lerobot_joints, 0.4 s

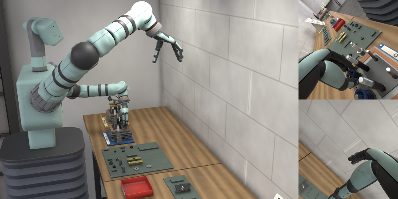R joints 130 79 -96 89 -106 95 -172, 484 -283 1465, 0 0 -100, 100 0 0, 81, tips 13 -10 103, 18 89 104, 3 90 105. L joints 21 53 -16 83 124 -102 -48, 409 345 979, 0 0 -100, -2 100 0, 17, tips 13 -24 105, 20 -53 105, 5 -53 105. Torso joints 404. Base. Camera 85 -1639 1756, 22 93 -30, 97 -24 -3
{"right_j1.pos": 130.0, "right_j2.pos": 78.7, "right_j3.pos": -95.7, "right_j4.pos": 88.6, "right_j5.pos": -105.7, "right_j6.pos": 94.9, "right_j7.pos": -172.5, "right_grip.pos": 100, "right_thumb_x.pos": 12.6, "right_thumb_y.pos": -10.3, "right_thumb_z.pos": 103.3, "right_index_x.pos": 17.8, "right_index_y.pos": 89.0, "right_index_z.pos": 104.3, "right_middle_x.pos": 3.4, "right_middle_y.pos": 89.6, "right_middle_z.pos": 105.3, "left_j1.pos": 20.6, "left_j2.pos": 53.3, "left_j3.pos": -16.4, "left_j4.pos": 83.2, "left_j5.pos": 124.2, "left_j6.pos": -101.9, "left_j7.pos": -48.0, "left_grip.pos": 21, "left_thumb_x.pos": 13.3, "left_thumb_y.pos": -23.7, "left_thumb_z.pos": 104.6, "left_index_x.pos": 20.1, "left_index_y.pos": -53.0, "left_index_z.pos": 105.2, "left_middle_x.pos": 5.3, "left_middle_y.pos": -52.7, "left_middle_z.pos": 105.4, "t1.pos": 404.2, "forward.pos": 0.0, "left.pos": 0.0, "turn_left.pos": 0.0}

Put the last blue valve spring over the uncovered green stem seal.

{"right_j1.pos": 130.0, "right_j2.pos": 78.8, "right_j3.pos": -95.7, "right_j4.pos": 88.6, "right_j5.pos": -105.7, "right_j6.pos": 94.9, "right_j7.pos": -172.5, "right_grip.pos": 100, "right_thumb_x.pos": 12.6, "right_thumb_y.pos": -10.3, "right_thumb_z.pos": 103.3, "right_index_x.pos": 17.8, "right_index_y.pos": 89.0, "right_index_z.pos": 104.3, "right_middle_x.pos": 3.4, "right_middle_y.pos": 89.6, "right_middle_z.pos": 105.3, "left_j1.pos": 20.6, "left_j2.pos": 53.3, "left_j3.pos": -16.4, "left_j4.pos": 83.2, "left_j5.pos": 124.2, "left_j6.pos": -101.9, "left_j7.pos": -48.0, "left_grip.pos": 30, "left_thumb_x.pos": 13.2, "left_thumb_y.pos": -19.4, "left_thumb_z.pos": 104.6, "left_index_x.pos": 20.1, "left_index_y.pos": -58.4, "left_index_z.pos": 105.2, "left_middle_x.pos": 5.3, "left_middle_y.pos": -58.6, "left_middle_z.pos": 105.4, "t1.pos": 404.2, "forward.pos": 0.0, "left.pos": 0.1, "turn_left.pos": 0.0}
